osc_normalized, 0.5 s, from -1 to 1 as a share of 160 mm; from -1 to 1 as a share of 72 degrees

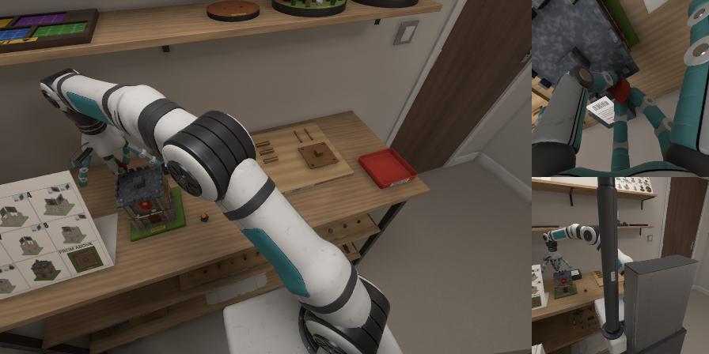R 607 420 199, 9 2 -100, 99 9 9, 21, tips 0 -20 147, 98 -32 140, 10 15 147, -10 15 146, -98 -32 140. Base. Head -18 49. Camera 16 166 716, 62 -20 -76, -30 -95 0

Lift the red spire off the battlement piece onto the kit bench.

[-0.012, -0.447, 0.054, -0.008, 0.013, 0.293, 0.93, 0.000, 0.000, 0.000, -0.037, 0.011, 0.021, 0.000, 0.000, 0.000, 0.000, 0.000, 0.000, 0.036, 0.015, 0.016, 0.000, 0.000, 0.000, 0.000, 0.000]
